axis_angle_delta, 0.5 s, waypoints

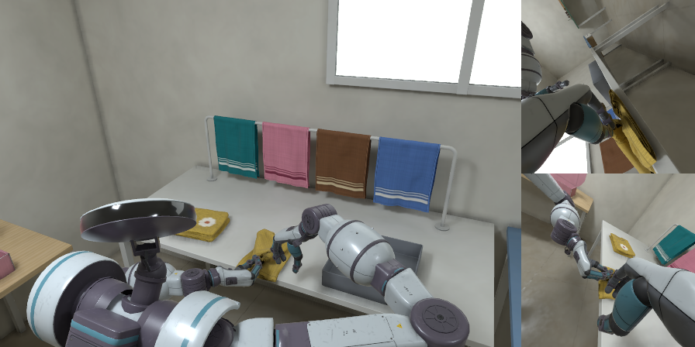R 617 -163 938, 1 1 -100, 36 93 1, 50, tips 22 23 153, 30 93 154, 6 93 154. L 672 -2 850, 100 -1 -4, 1 100 1, 0, tips 21 -55 153, 30 -67 155, 6 -57 152. Base. Camera -375 -598 1816, 79 42 -44, 45 -89 -4

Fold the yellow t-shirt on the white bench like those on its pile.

right position: 0.3 0.2 -0.1; rotation: 0.13 -0.20 -0.97 2.6; gripper: 4.1; thumb: 0.0 0.7 -0.1; index: 0.0 -0.5 -0.1; middle: 0.0 -0.4 0.0
left position: 0.0 0.0 0.0; gripper: 3.1; thumb: 0.1 2.5 0.1; index: -0.1 -2.0 0.0; middle: 0.0 -3.1 0.3
base: 0.0 0.0 0.0
